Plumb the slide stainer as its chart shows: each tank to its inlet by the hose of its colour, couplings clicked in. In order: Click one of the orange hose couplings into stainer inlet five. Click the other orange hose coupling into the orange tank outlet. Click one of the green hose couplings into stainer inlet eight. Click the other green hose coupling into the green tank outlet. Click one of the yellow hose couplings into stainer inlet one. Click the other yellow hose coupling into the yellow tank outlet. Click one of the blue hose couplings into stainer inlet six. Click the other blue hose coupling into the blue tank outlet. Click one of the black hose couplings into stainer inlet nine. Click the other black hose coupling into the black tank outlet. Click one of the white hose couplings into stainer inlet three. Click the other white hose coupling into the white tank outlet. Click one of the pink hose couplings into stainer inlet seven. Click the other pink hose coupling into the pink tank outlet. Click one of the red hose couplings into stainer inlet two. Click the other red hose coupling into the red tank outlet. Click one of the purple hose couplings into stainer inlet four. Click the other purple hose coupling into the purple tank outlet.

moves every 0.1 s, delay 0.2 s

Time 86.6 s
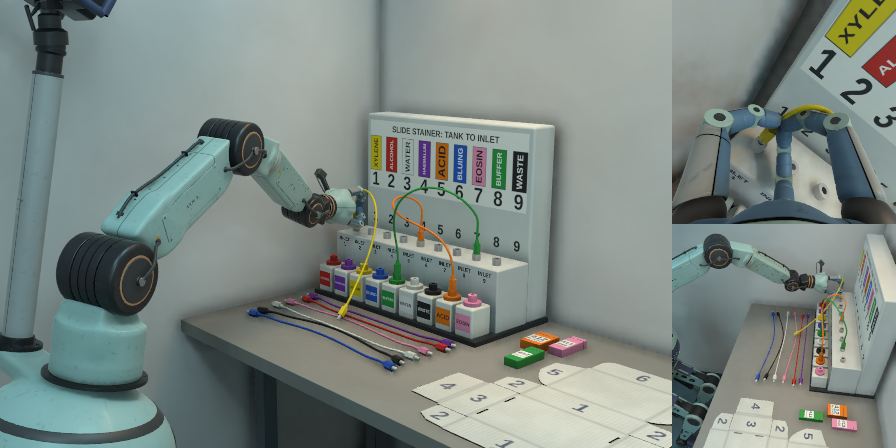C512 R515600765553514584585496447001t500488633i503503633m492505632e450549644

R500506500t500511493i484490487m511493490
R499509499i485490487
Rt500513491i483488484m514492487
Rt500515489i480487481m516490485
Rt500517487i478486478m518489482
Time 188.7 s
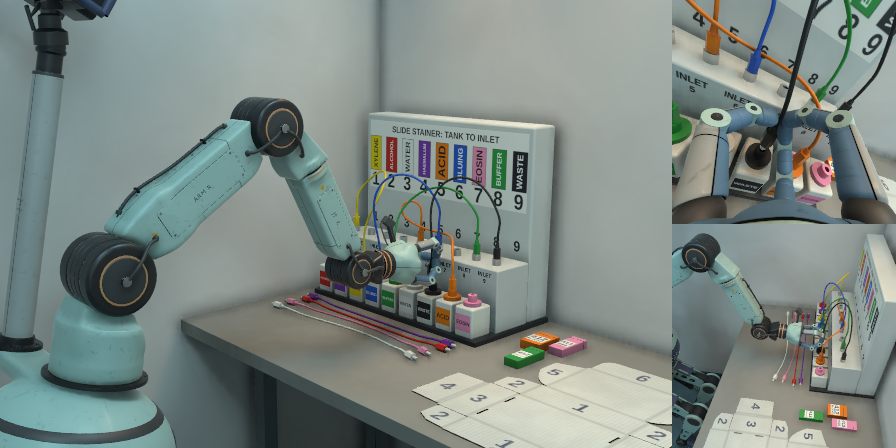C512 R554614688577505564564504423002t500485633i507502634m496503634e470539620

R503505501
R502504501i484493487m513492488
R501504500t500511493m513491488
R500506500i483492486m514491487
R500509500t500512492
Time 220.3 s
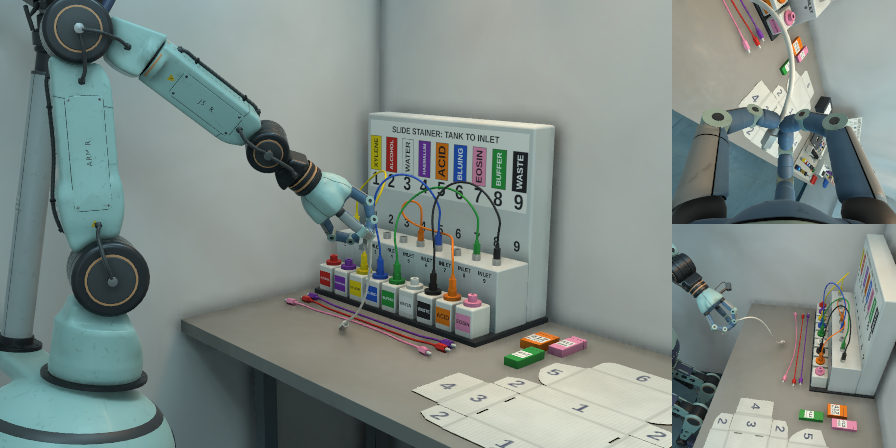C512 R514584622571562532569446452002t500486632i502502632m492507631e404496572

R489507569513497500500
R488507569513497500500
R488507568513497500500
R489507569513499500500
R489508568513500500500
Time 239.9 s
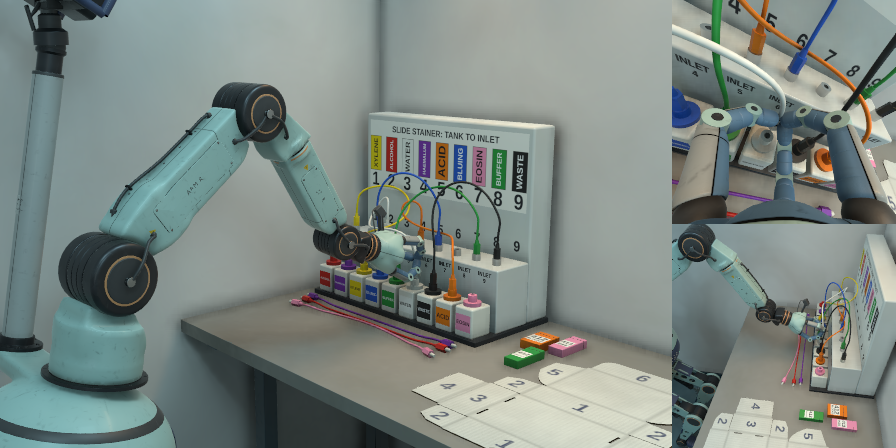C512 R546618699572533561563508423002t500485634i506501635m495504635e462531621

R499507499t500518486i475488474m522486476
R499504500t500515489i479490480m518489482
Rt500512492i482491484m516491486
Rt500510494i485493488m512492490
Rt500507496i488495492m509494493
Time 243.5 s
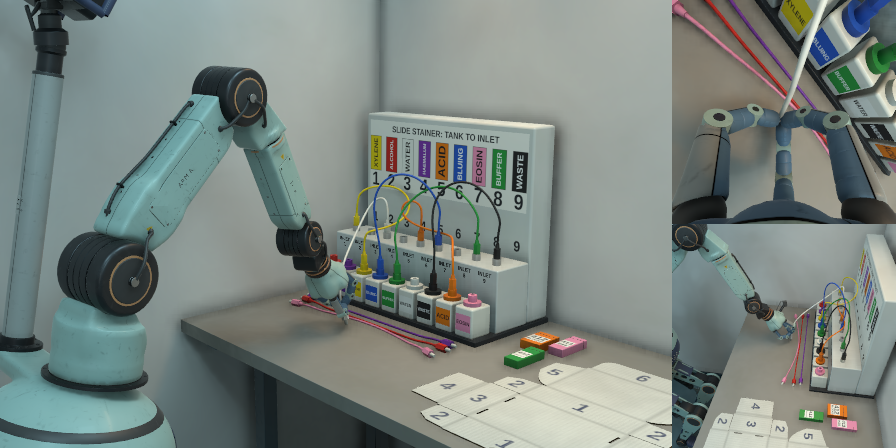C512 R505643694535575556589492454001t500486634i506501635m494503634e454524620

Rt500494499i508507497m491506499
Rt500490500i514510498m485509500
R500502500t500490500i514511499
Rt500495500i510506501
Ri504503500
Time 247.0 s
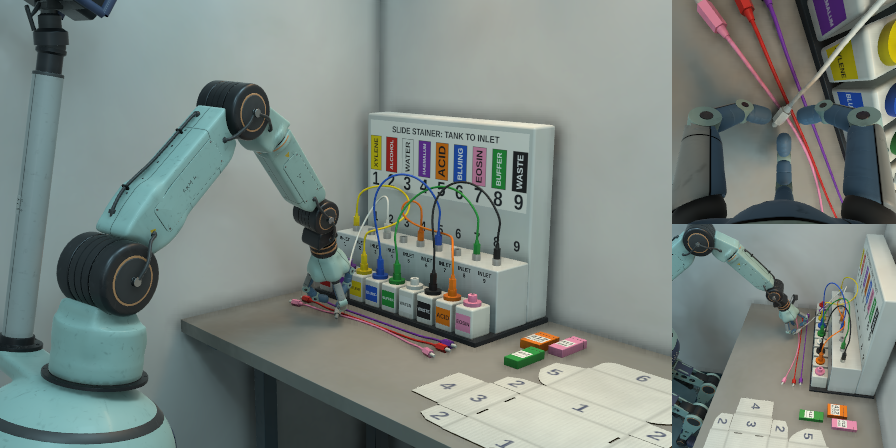C512 R500644707517589542597491479031t500476633i521512632m480512633e454530627

R503501503500500501500
R506503506
R508505509
R508507511t500507499i495497500m505497499
R506508509t500507499i491494500
R504509507t500506500
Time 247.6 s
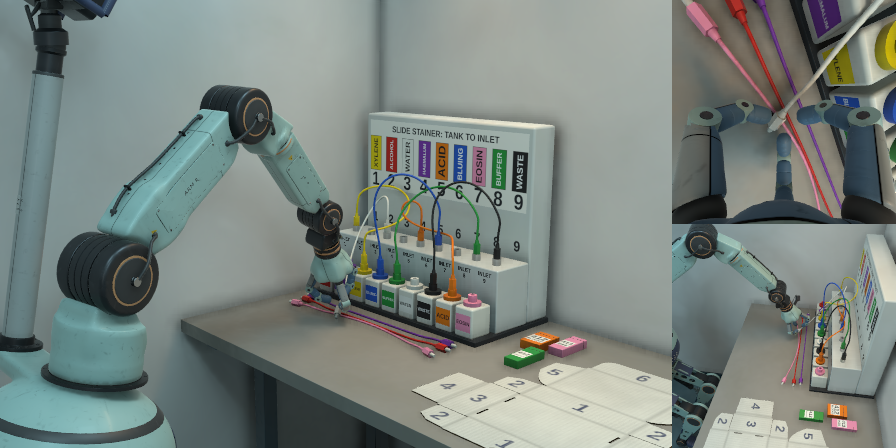C512 R503646711516590541598492479029t500477633i520512632m480511633e456534630

Rt500503500i496497500m504498500
R500502501t500503501i497499500m504498501
Rt500503500m504498500
Rt500504500i496498500m504497500
Rt500499500i496497500m500500499
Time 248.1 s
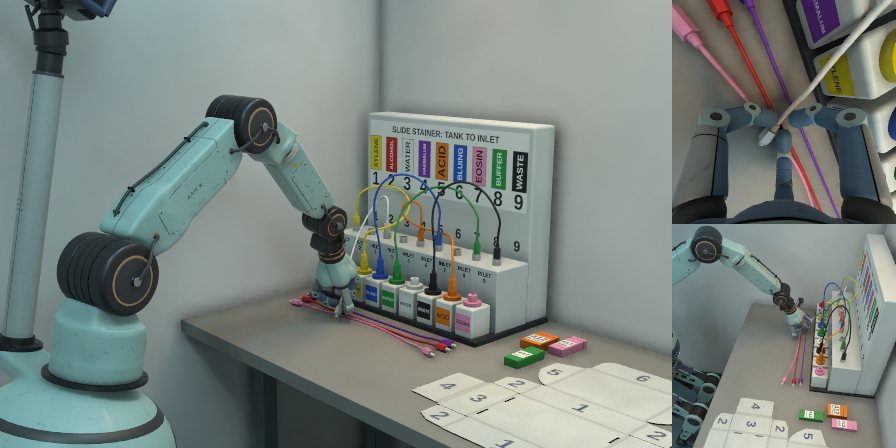C512 R504648713516589542597492479014t500485633i512507633m487508633e457537631

Ri496497500
Ri495497500
Ri495497500
Ri495497499
Ri495497499
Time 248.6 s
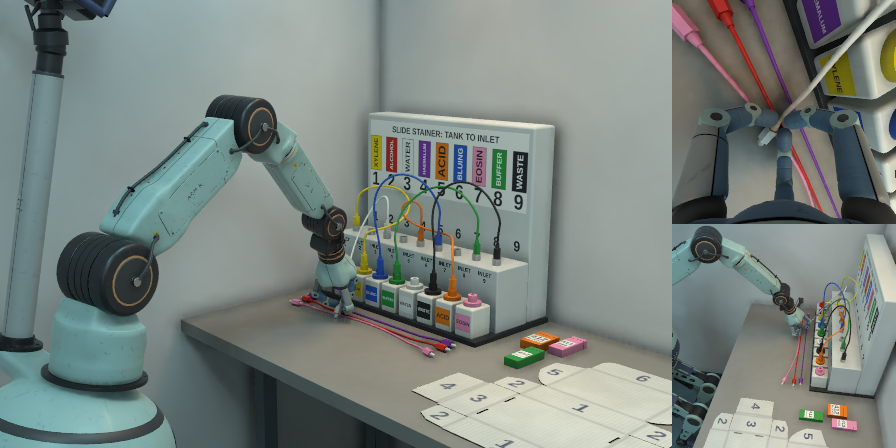C512 R504648713516589542597492479010t500484633i507504633m487508632e457537631

Rt500501499i499500499m500499500
Rt500505497i496498496m504497497
Rt500507496i493496494m508495495
Rt500505498i496497497m504497498
hold
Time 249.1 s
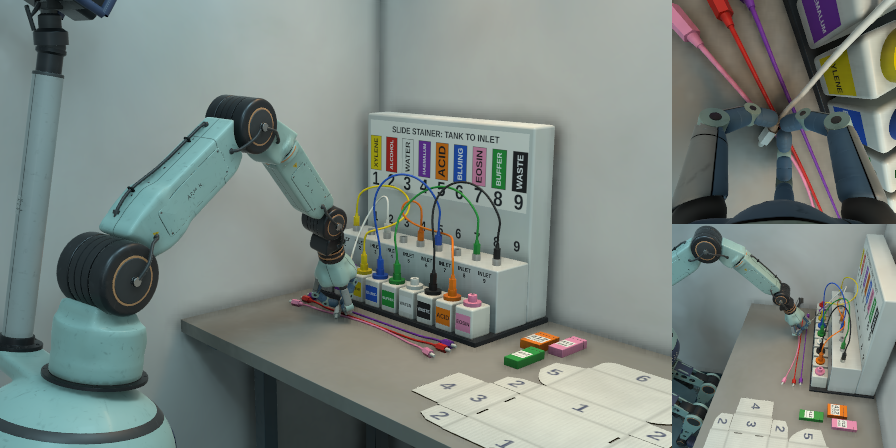C512 R504648713516589542597492479004t500485632i503502632m489506630e457537631

Ri496497497m502499500
Rt500504498i495497497m502499499
hold
Rt500505497i494496495m503498498
R500498499501501499500t500508495i490494492m507496495
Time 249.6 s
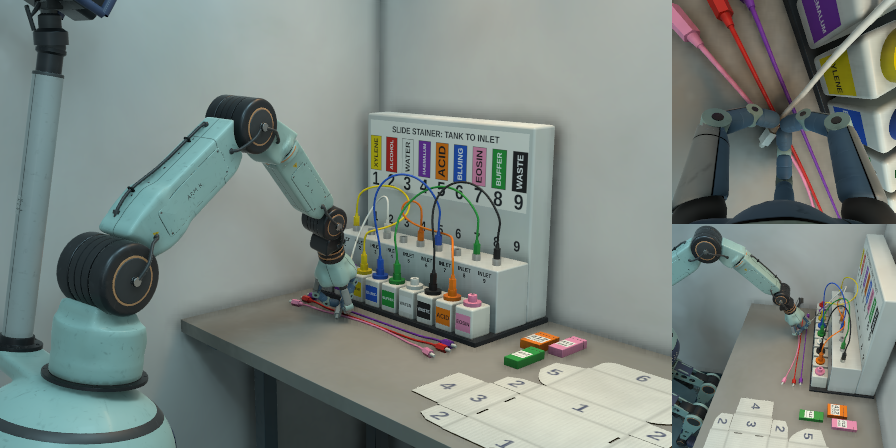C512 R504648713516589542597492479003t500486633i503502632m490506631e457537631

R499494499503503498500t500509494i489493490m509495494
R497490498505504497500
R497486497507505496500t500509494m508495494
R496482495509507495500i488492490
R496478493511508493500
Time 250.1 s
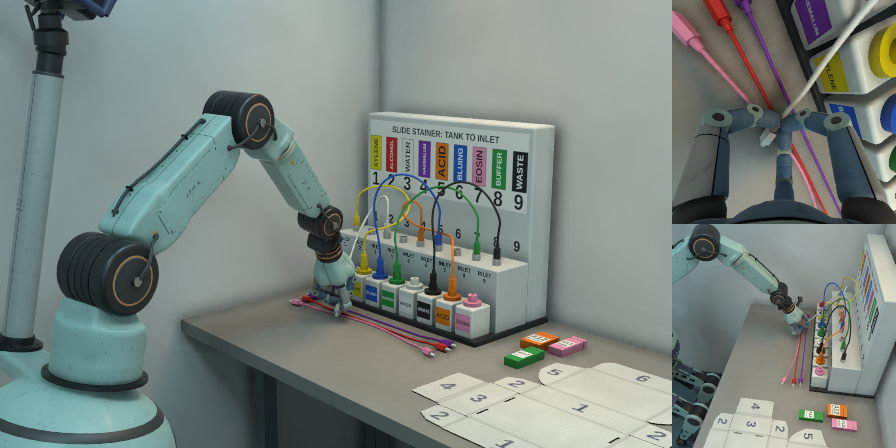C512 R503644712523585547596490473002t500486633i503503632m491505631e454532629

R497472491515510492500
R499466489519511492500m508495494
R505463486521512491500t500510494i487492489m509494493
R512462483522513491500t500512492i485490487m512493491
R522463480522513491500t500514490i483489483m514492488
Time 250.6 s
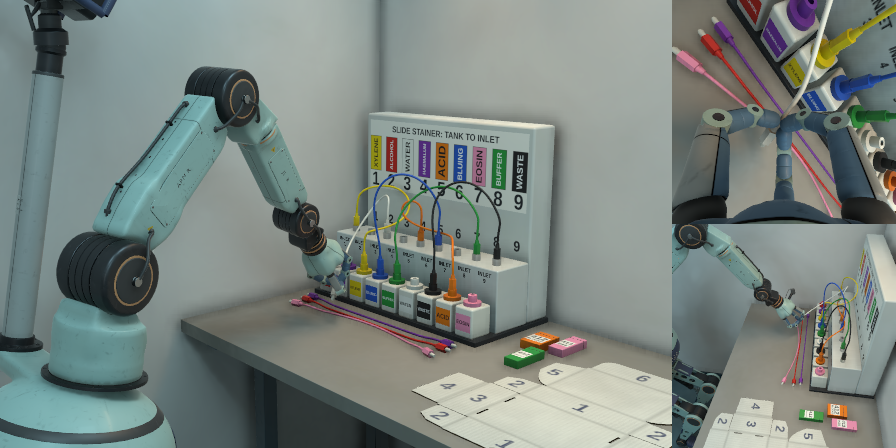C512 R503627707544564563587488452002t500486633i503502632m491505631e448520620

R530463476523513491500t500516489i481488481m516491486
R539460472523514490500t500517487i479487478m518490483
R544461472522514489500t500519486i477486475m519488481
R546474481518511490500m520488480
R545492492512508493500
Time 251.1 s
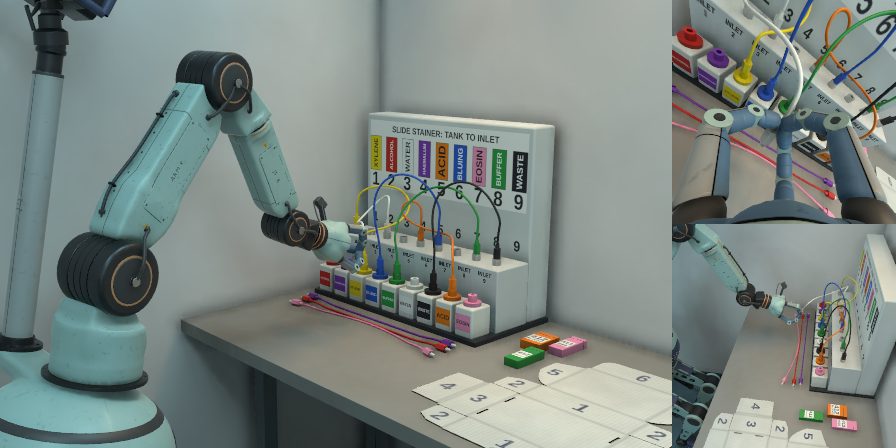C512 R518607695566530569572498431001t500487633i503503632m492505631e449517613

R541510504507506495500
R533522512504503497500i476485475
R526526515503502498500
R520523514
R514517511t500519485
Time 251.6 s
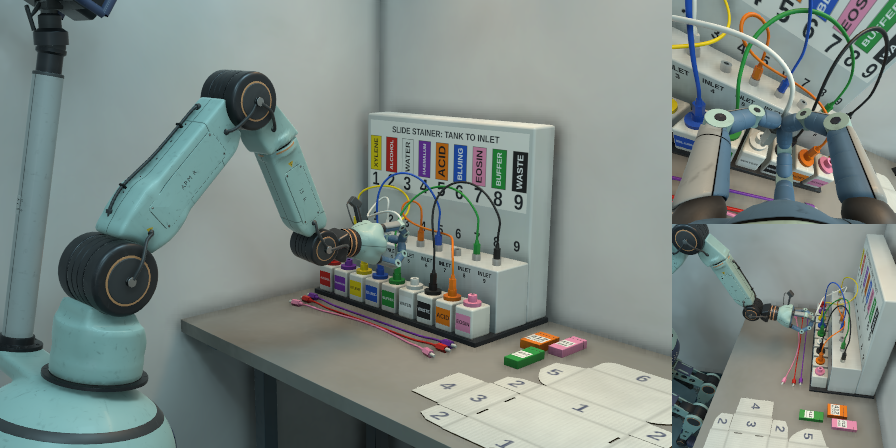C512 R541609695576510564564504423001t500488633i503503633m492505632e461530621

R510512508t500518487i477486477m518489482
R505506505t500514490i481488483m514491487
Rt500511493i486491488m510494491
R500500500t500510493i486491489m509494492
hold
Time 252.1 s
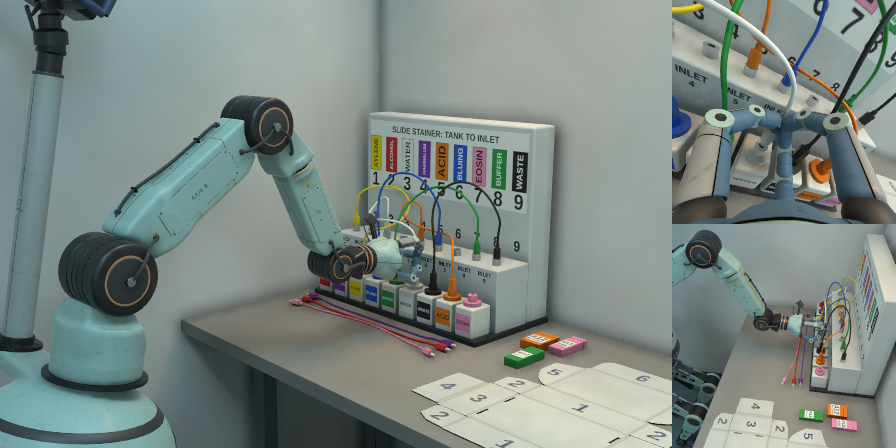C512 R545615699576510564564504423001t500488633i503503633m492505632e464537624

Rm510494491
R499502499501500497500t500511492i486490488
R499504499502500494500
R500506500
R502504501501500498500
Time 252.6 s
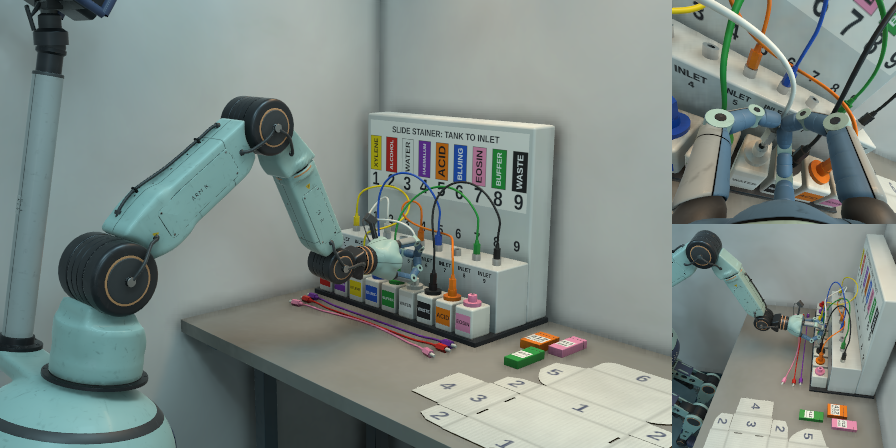C512 R545616699577506564564502423001t500487634i503503634m492505632e465539625

R502504500
R502505500
R501506500
R499509500t500513491i483489485m513492489
R499508500t500515489i481488482m515491486
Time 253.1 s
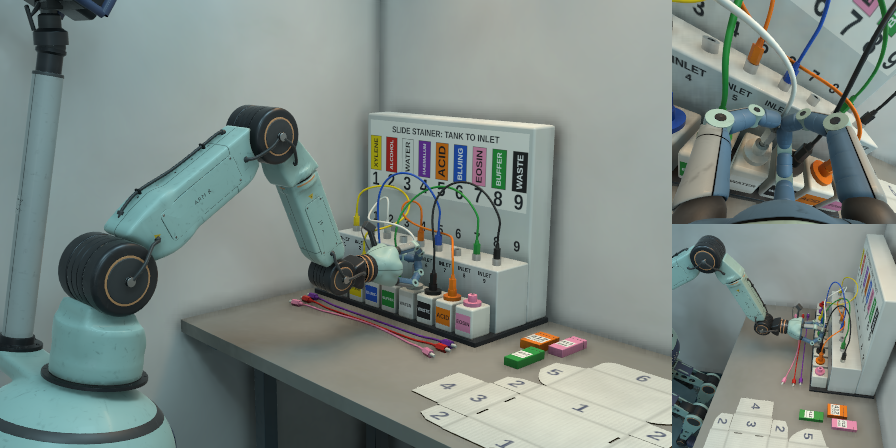C512 R546617699577504564564502423001t500487634i503503634m492505632e467542626

Rt500513491i484489485m512492489
Rt500510493i487491489m509494492
Rt500507495i490493493m505496495
R500505500499500501500t500505496i493494495m503498497
R499506500496500505500
R499507500493500508500t500506496
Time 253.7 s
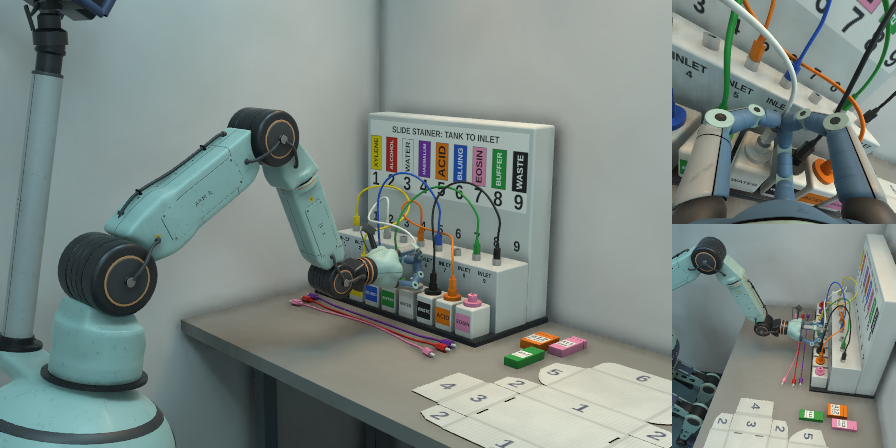C512 R546618699577503564564502423002t500487634i503503634m492505632e467542626

R499509500491500510500
R499513500491500511500
R499517500492500509500t500507496i491495494m504496497
R499520500493500507500t500509494i489495492m503496497
R499519499i487494490m503496497
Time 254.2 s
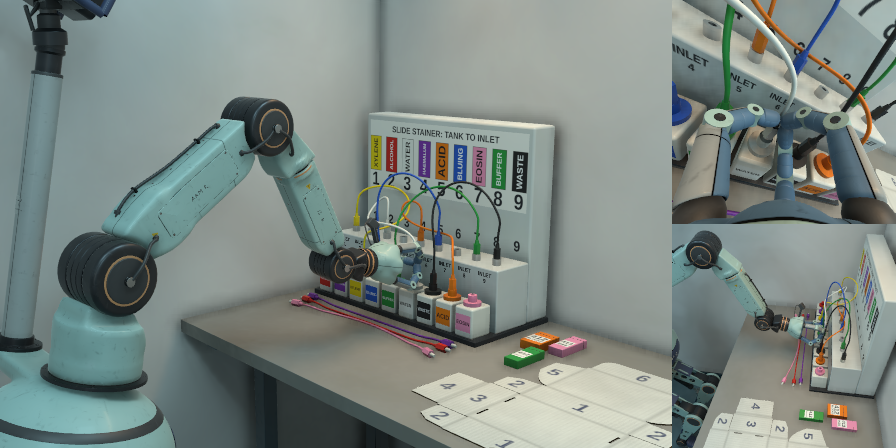C512 R545620699575521563564502423004t500485635i506502635m494506631e464536624

Rt500510493m504495496
Rt500511493i487493490m505494496
hold
R501514500t500512493i486492489m506493495
R501509500t500512492i485491488m507493494
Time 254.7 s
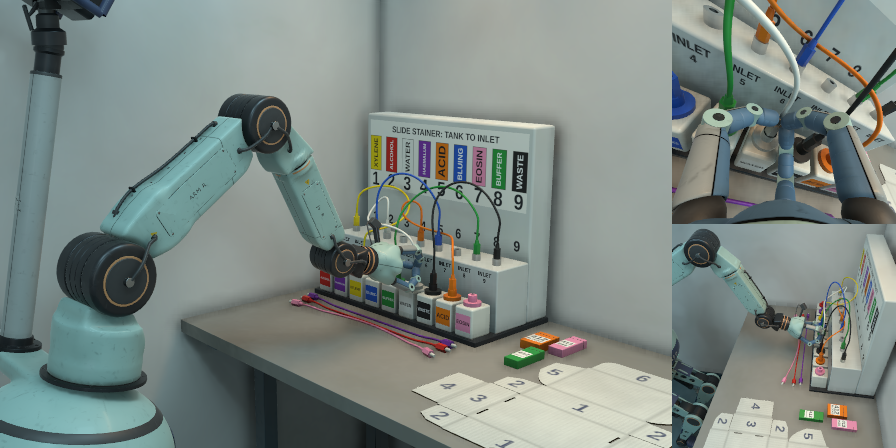C512 R545622699574525562564502423003t500485635i504503635m494507631e464536624

R501503500
R501499500t500513491i484491486m509492492
R501496500
Rt500515490i483490485m510491491
R500496500i483490484m511491490
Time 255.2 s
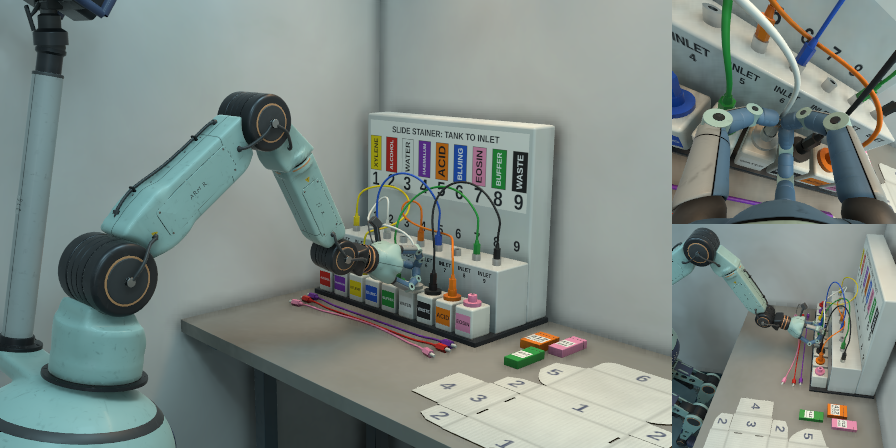C512 R545621699574528562564502423003t500485635i504503635m493507631e463534623

Rt500516489
Ri482489483m513491489
R500498500t500516488i482489482m513490488
R500501500t500517488i481488481m514490488
R500505500m514490487
Rt500512490i488492486m510492491
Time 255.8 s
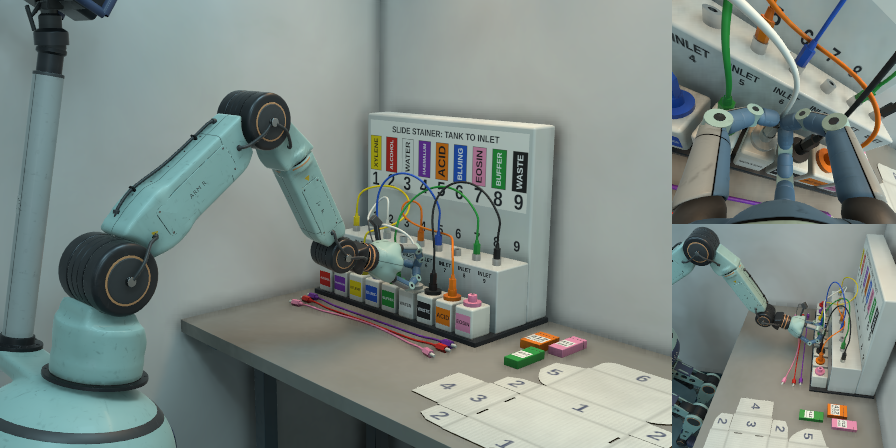C512 R545621699574528561564501423002t500486635i503503635m492506632e463534623

R500503500t500504495i501500494m500498497
R500501500t500498498i511505498m494502501
R500499500t500497498i513506498m493502501
R500498499t500497499i512506500m493502503
R499498499i506503501m494501503
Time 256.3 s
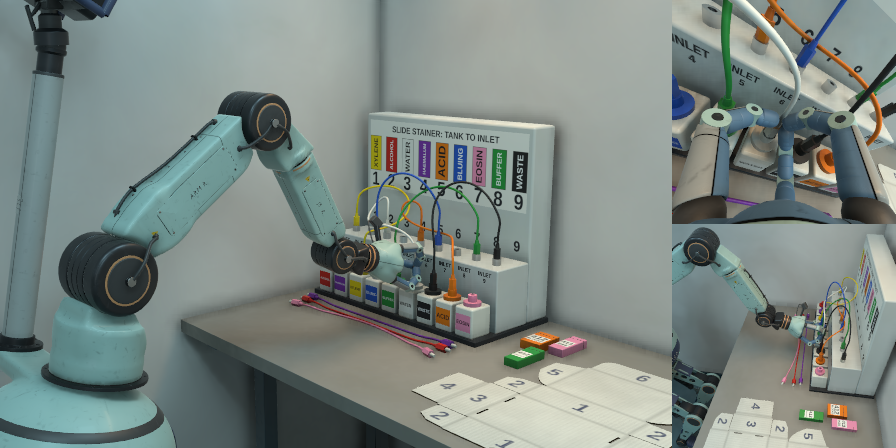C512 R545621699574528561564501423011t500484633i510506632m490508631e463534623

R495497496i501501501m497501501
R490495492501500500500m499500500
R485494485
R482495478499501500500t500494501i505503500m495503500
R486501466494501501500
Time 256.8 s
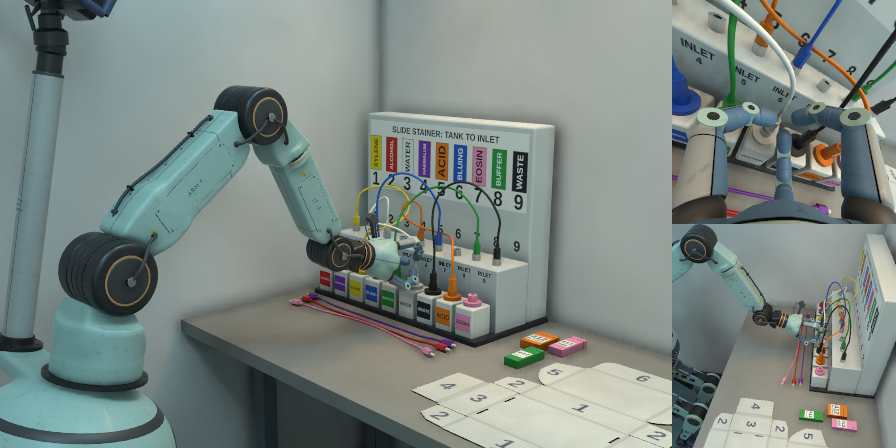C512 R540618694574527562564502423019t500482632i515509633m485509633e461531621

R494510457487501503500t500495500i505503500m495503500
R504516456479499503500
R509519459473496502500
R509518466472493503500
R508515472472491504500
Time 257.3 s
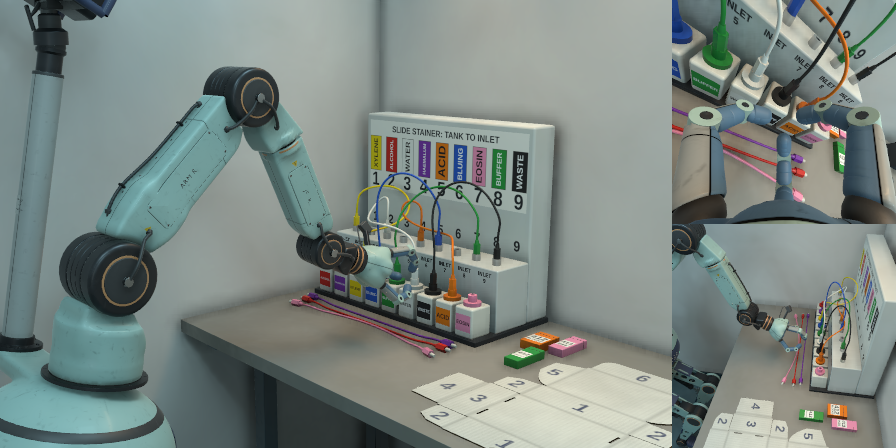C512 R539625674572546552565482426031t500476632i521512633m479512633e459522612

R508512475472488504500
R507511477473486505500
R507510480475484506500
R507510480475483506500
R507510481476482507500
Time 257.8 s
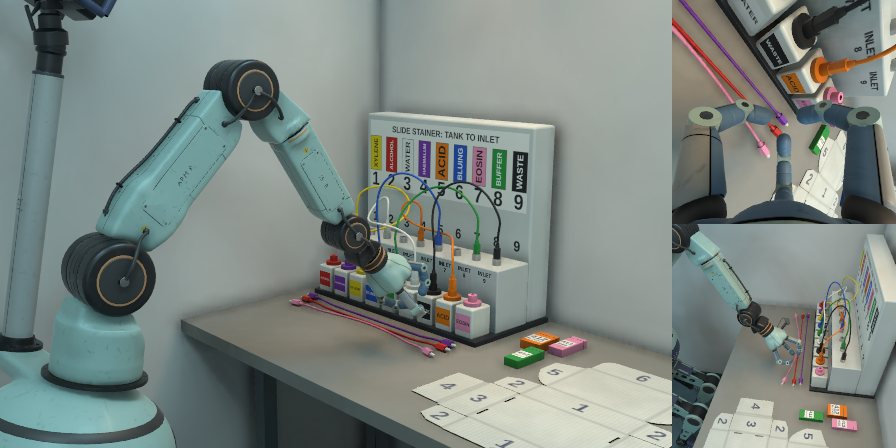C512 R543633660556574537582458461032t500476632i521512633m479512633e460520607

R506509483478481509500
R505510486480480510500
R505511486481479510500
R504513489483478512500
R503513492484478512500
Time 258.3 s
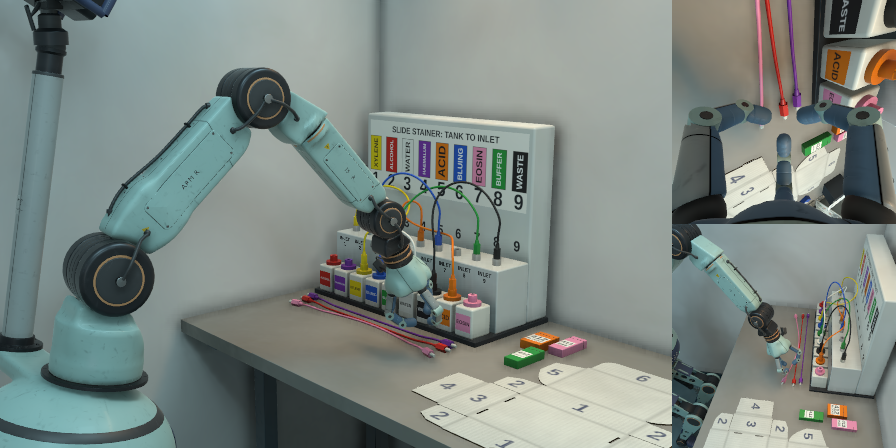C512 R545638651533593519593465510032t500476632i521512633m479512633e467525607

R503513496487480511500
R502511499490483510500
R501508499493488508500
R500505500496492505500
hold
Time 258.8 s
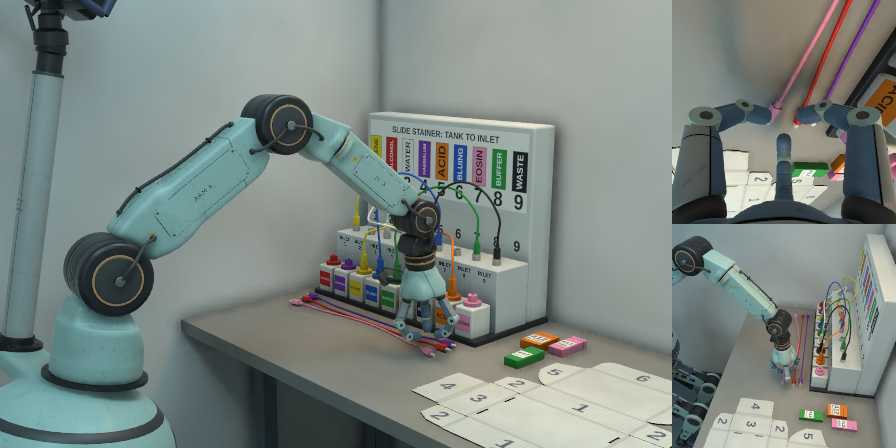C512 R546645648508600504587491548032t500476632i521512633m479512633e475537610

R500501500
R500500500500500500500
hold
R500501501
R499505502500501500500
R497510504500502499500
R497513505
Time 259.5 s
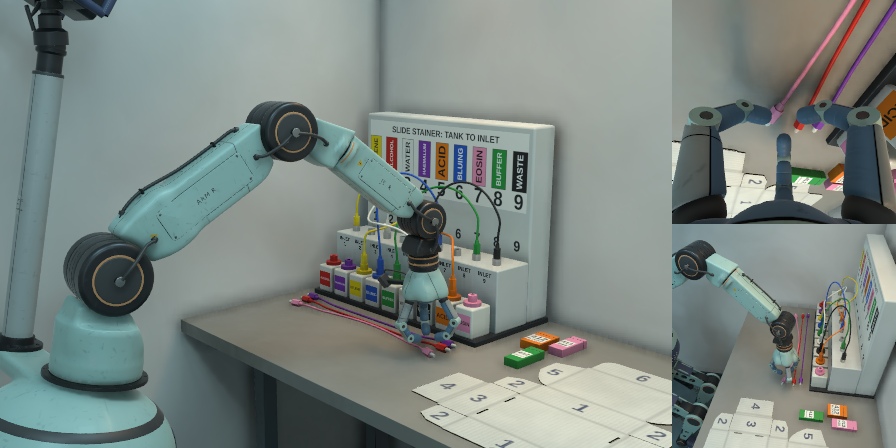C512 R545646648507600504587492549032t500476632i521512633m479512633e476538611

R497514505t500506500i495497500m505497500
R499513503i491494500m510494500
R500510501i494496500m509495500
R500505500t500503500i495497499m505497499
Rt500503500i497499499m503499499
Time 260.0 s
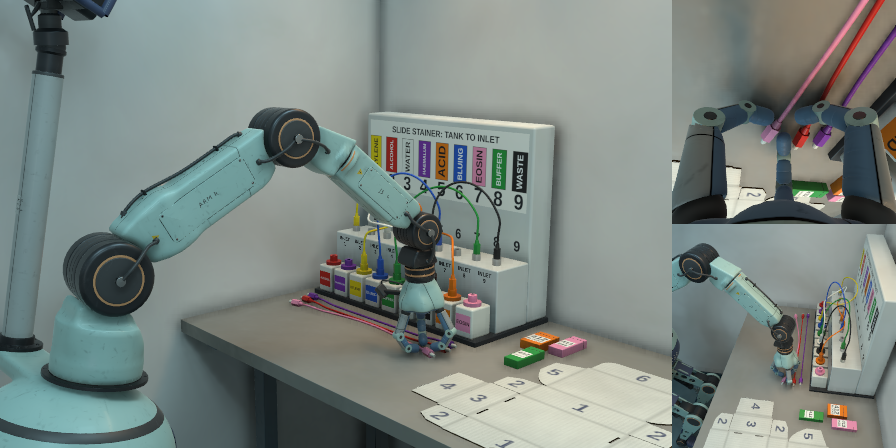C512 R545653650508600504587491548017t500482632i514508633m486508633e477542613

Rt500497501i495498500m500500499
Ri496498500
Ri496498500
Ri496497500
Ri496497500
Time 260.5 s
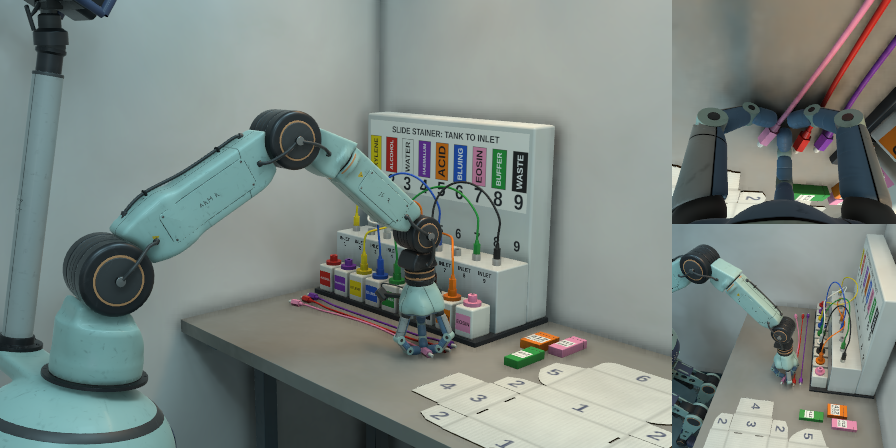C512 R545653650508600504587491548013t500482632i510506633m487508632e478542613

Ri496497500
Rt500502500i498499498m502499499
Rt500505498i495497495m506496496
Rt500508496i492495492m510494493
Rt500508497i491495493m510494494
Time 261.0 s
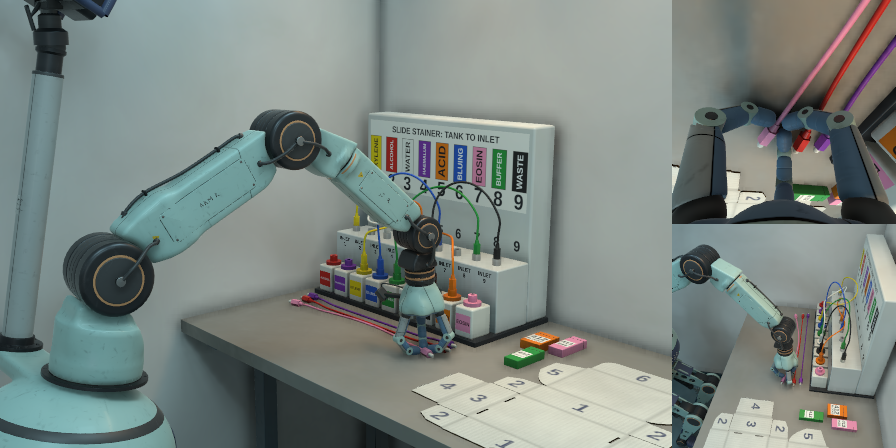C512 R544653650508600504587491548009t500482631i505503632m488507632e478542613

Rt500505499i495497497m504496498
Rt500502500i497499499m501498500
Rt500502500
Rt500503499m502498499
hold
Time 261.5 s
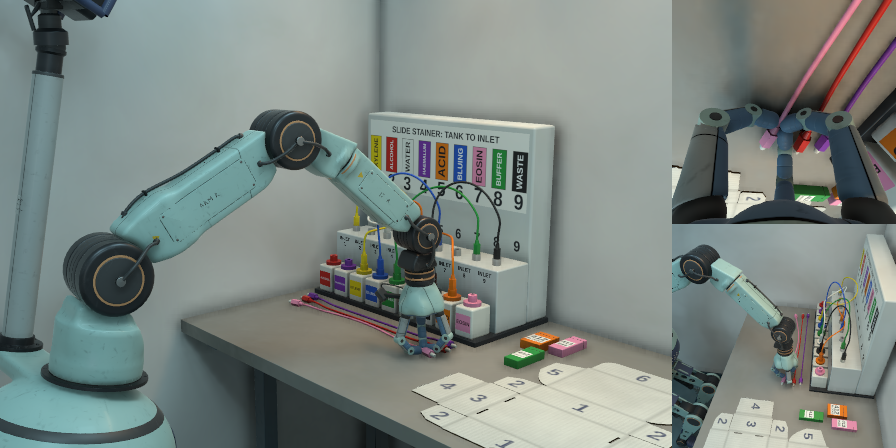C512 R544653650508600504587491548003t500485631i504502631m492506630e478542613

R500500500t500504499i495497497m503497498
R500494500501502499500t500506497i493495495m506495496
R500485500502504497500i492495494
R498473499504507494500t500506497m507495496
R494464496506510492500
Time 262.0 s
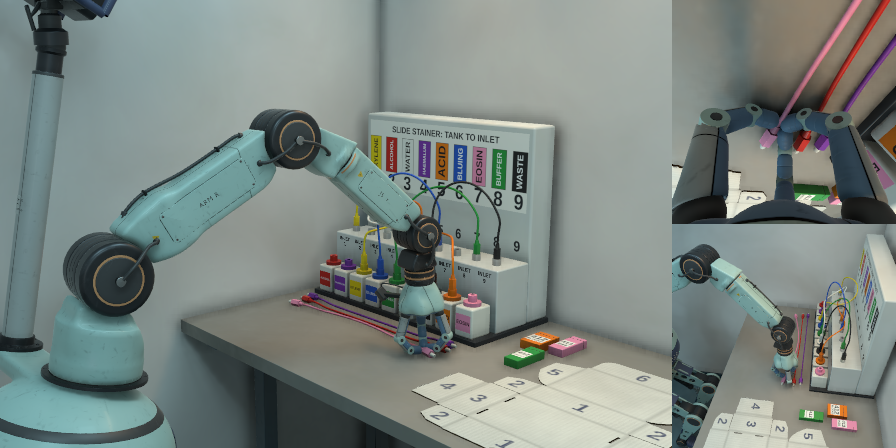C512 R545650650510599505588489545003t500485632i504502632m493506631e476539612

R490457491507513491500
R486455486508514492500t500507496
R481458481508515493500m506495495
R477461477507515494500
R474462474507515494500
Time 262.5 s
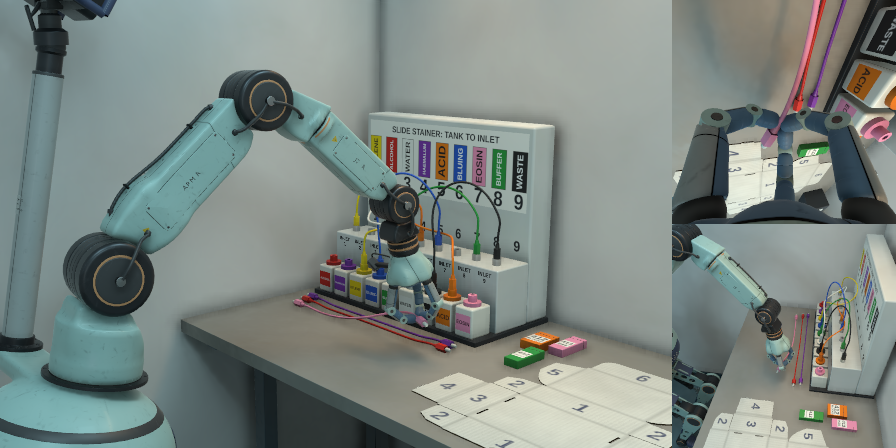C512 R539628645528595513593470520002t500486632i504502632m493506631e460518602

R472461473508516494500t500508496i490494492m508493494
R472462473510516494500t500507496i491495493m507494495
R473463474511515493500t500508496i490494492m508493494
R473464474511514492500i490494493m507494495
R474465474512514491500t500507496i491495493
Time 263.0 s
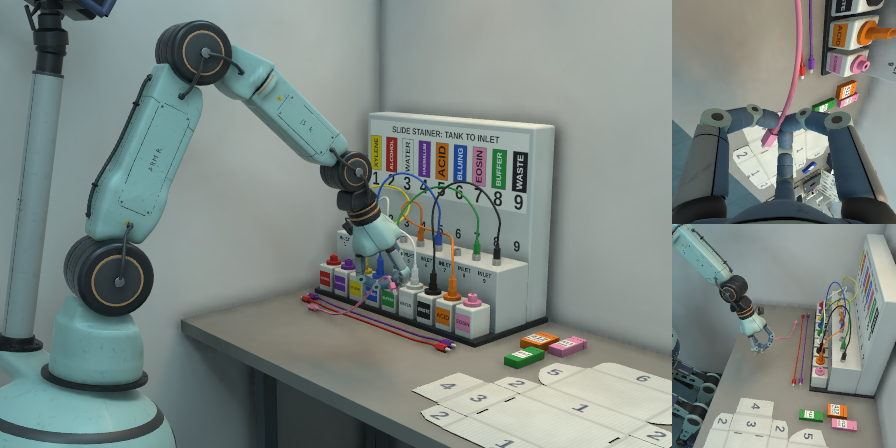C512 R525609632542589519591459490002t500486632i504502632m493506631e434501587

R474465475513513490500t500509495i489494491m509493493
R477466479514512490500t500510494i487493489m511492491
R488469496516510490500t500509494i488493490m510493492
R502476516518507490500t500507496i491495493m507494495
R519491534519505492500
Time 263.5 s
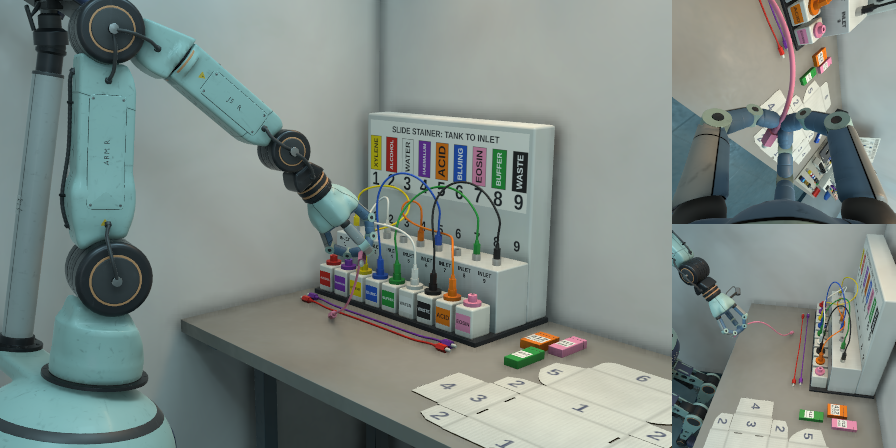C512 R512590620563573527576450458002t500486632i503502632m493506631e406496574

R530505546520504495500t500508495i490494492m508494494
R533513551521502496500t500510494i488493490m510493492
R531514550522501496500t500511493i486492488m512491490
R531513548523501495500t500512492i484491486m513491488
R531513547524501495500t500514491i483490484m515490487
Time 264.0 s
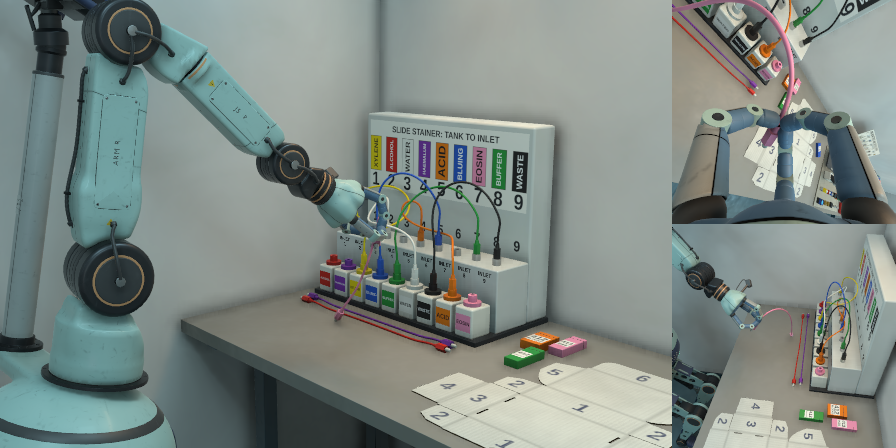C512 R527589644574549546565464433001t500486633i504502632m493506632e426498584

R532514547524500496500t500515490i481489482m516489485
R530513545523499497500
R527512540521498497500t500515489
R521510533517498497500
R515508524512499498500
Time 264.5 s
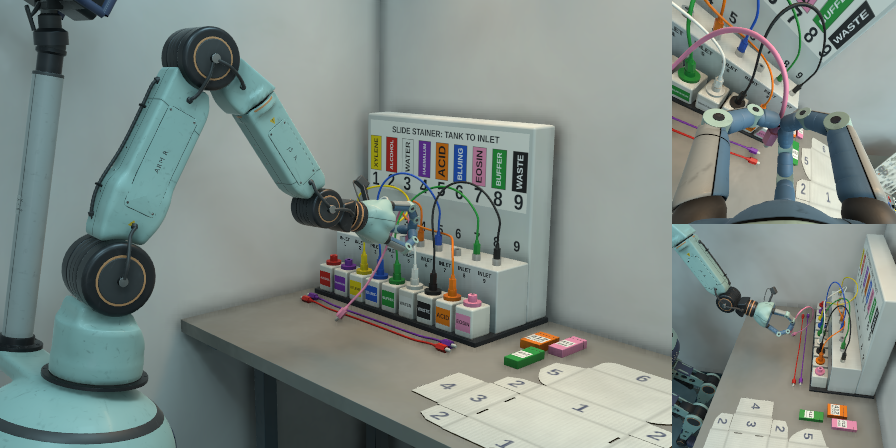C512 R543594668576522561564491423001t500487633i503502632m494505631e451512601

R510505515508499499500
R505503507t500514491i483490485m515490487
Rt500510494i487493490m510492492
R500500500t500507496i490495493m507494495
Rt500508495m507494494
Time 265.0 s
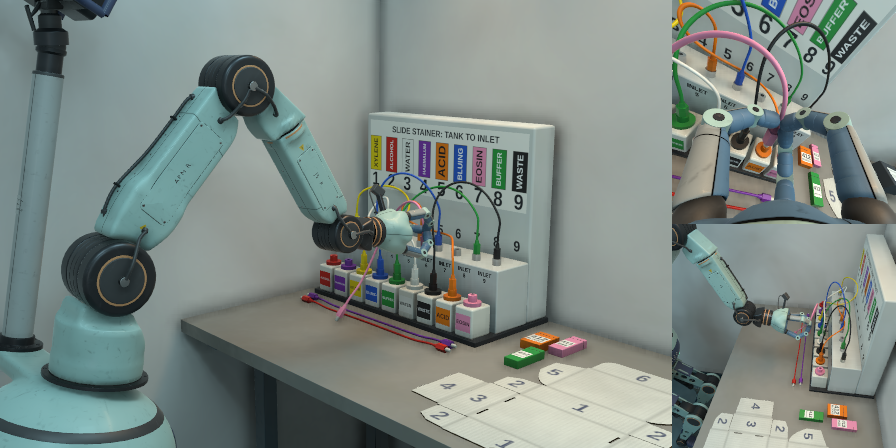C512 R548596675576512564565499424001t500487633i503502632m494505632e458519606

R501500500501500500500
R503500502
R506501507
R512502514
R518502521
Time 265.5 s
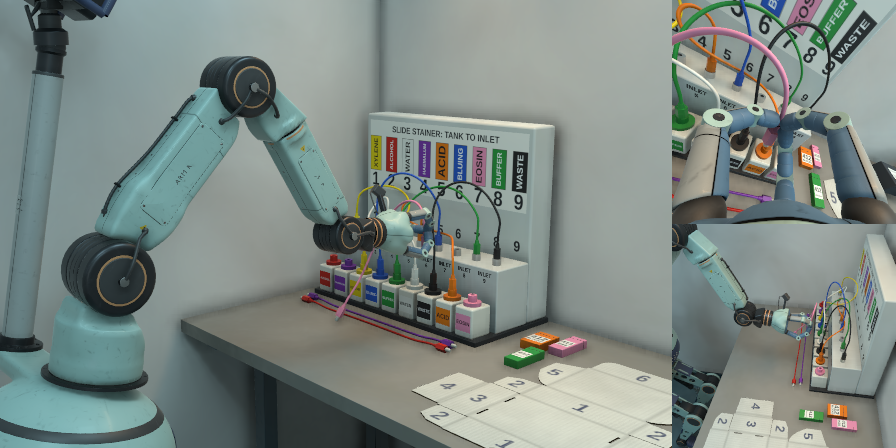C512 R549596677576512564565500424001t500486633i504502633m494506632e459520607

R521502525
R521503527t500509494i489494491m508493493
R519502524t500510493i487493489m510492491
R517501520t500512492i485492487m512491489
R514501517t500513491i484491485m514490487
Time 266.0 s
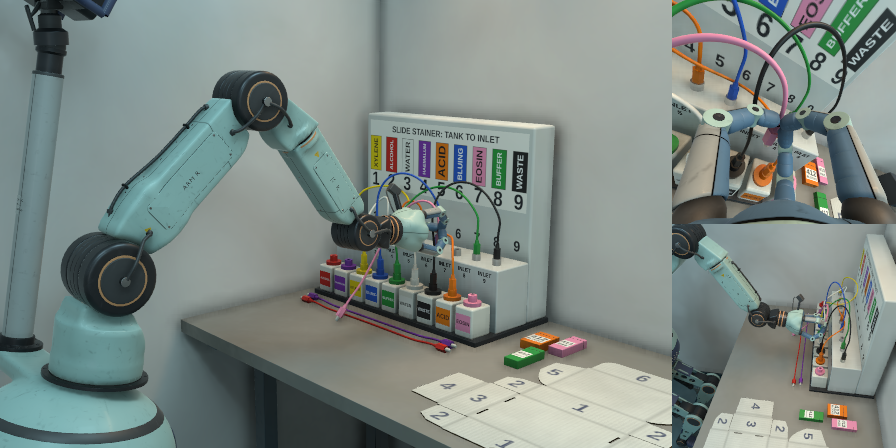C512 R559597688576512564565500424001t500486633i504502633m494505632e465528613

R513502517t500510494i488493490m509493492
R513502516t500508495i490494492m507494494
R513501516
R511501514
R508501511
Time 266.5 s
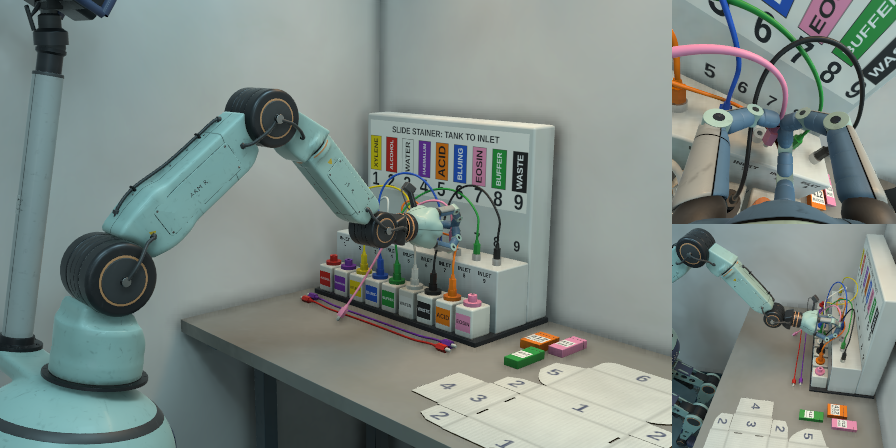C512 R567598698576512564565500424001t500486633i504502633m494505632e468535617

R506501507
hold
hold
hold
R498503498504501504500t500509494i488494491m509493493
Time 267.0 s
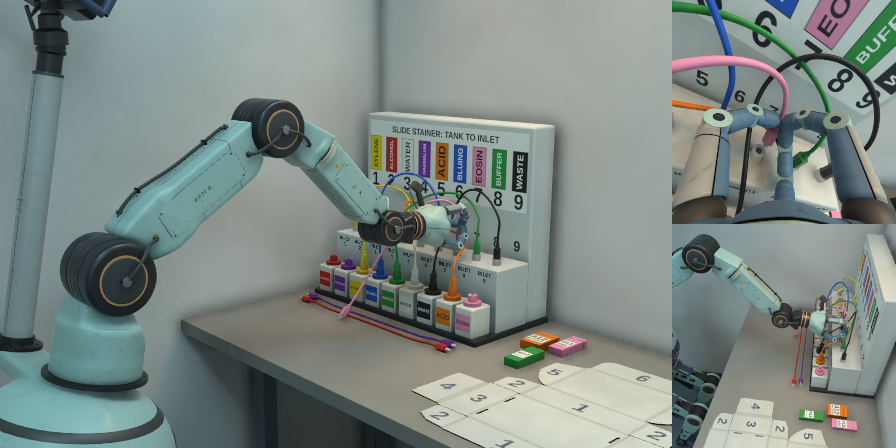C512 R570598702576512564565500424001t500486633i504502633m494505632e470537619

R497505497507501508500t500510493i487493489m510492491
R499506498505501506500
R501506500t500511493
R502505501
R502504501
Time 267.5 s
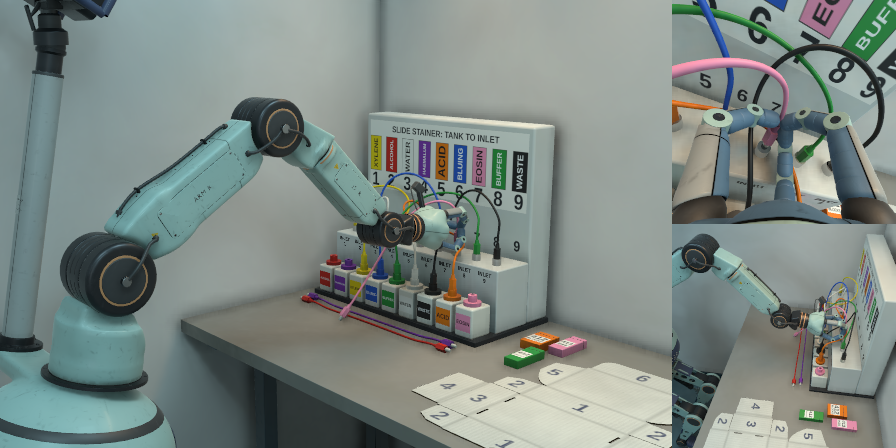C512 R570600701576513564563510423001t500486633i503502633m494505632e470538619

R500506500
R499509499
Rt500513491i484491486m513491488
R500507500t500514490i482490483m515489486
Rt500516488i480489480m517488483
